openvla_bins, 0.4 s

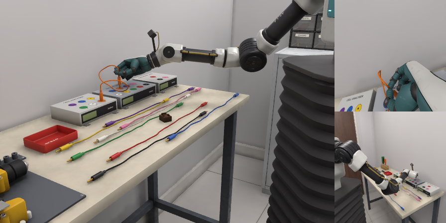R -194 -138 1275, -65 61 -45, -67 -19 72, 0, tips 17 38 107, 20 51 108, 7 44 68, -10 42 60, -22 40 55. Base. Camera 390, -1 -94 -33

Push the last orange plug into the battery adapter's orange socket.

124 126 123 128 128 128 1 128 128 128 128 128 128 128 128 128 128 128 128 128 128 128 128 128 128
